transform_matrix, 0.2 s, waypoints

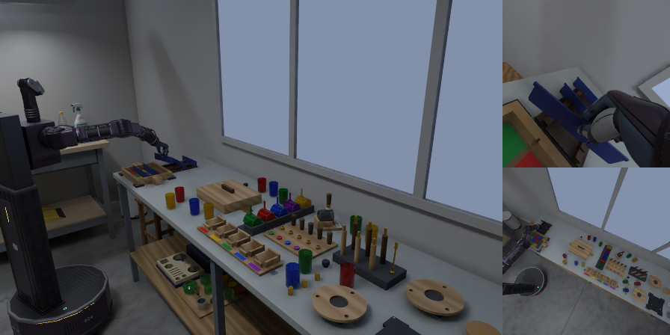R 684 -216 98, 9 -1 -100, 98 -16 9, 0, tips 13 35 104, 20 43 106, 5 44 105, -8 34 49, -16 30 47. Base. Camera -848 -1919 732, 79 53 -31, 55 -83 -2
matrix: 0.161 0.983 0.087 0.684 0.987 -0.161 -0.014 -0.216 0.000 0.088 -0.996 0.098; gripper: 0.000; thumb: 0.013 0.035 0.104; index: 0.020 0.043 0.106; middle: 0.005 0.044 0.105; ring: -0.008 0.034 0.049; little: -0.016 0.030 0.047
base: 0.000 0.000 0.000

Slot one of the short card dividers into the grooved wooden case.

matrix: -0.148 0.985 0.087 0.659 0.989 0.147 0.012 -0.199 -0.001 0.088 -0.996 0.103; thumb: 0.019 0.070 0.080; index: 0.013 0.021 0.093; middle: 0.003 0.025 0.093; little: -0.016 0.030 0.048
